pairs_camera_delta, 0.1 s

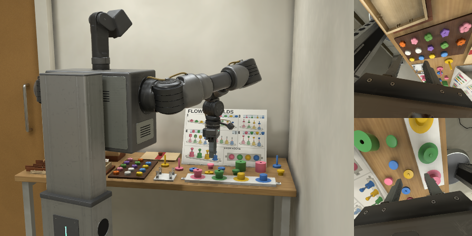R 162 160 1808, 1 98 17, -26 17 -95, 58. L -288 114 1877, 32 94 -14, 68 -12 72, 54. Base. Camera 574, -1 -99 -17

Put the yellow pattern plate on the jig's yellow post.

R: position x=-9 y=+28 z=+32 rotation rx=+0.0 ry=-6.3 rz=-1.6 | L: position x=+0 y=+0 z=+0 | base forward=+0 left=+0 turn_left=+0.0
